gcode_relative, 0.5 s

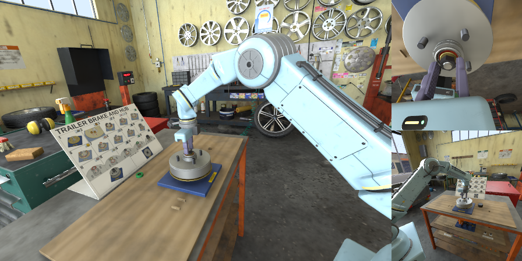R 672 28 140, 0 0 -100, 50 -87 0, 31. Base. Camera 137 382 451, 76 -55 -36, -61 -79 -8

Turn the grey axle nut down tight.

G91 G1 X7.6 Y13.4 Z-0.6 A-0.1 B-0.1 C58.4 S31.4
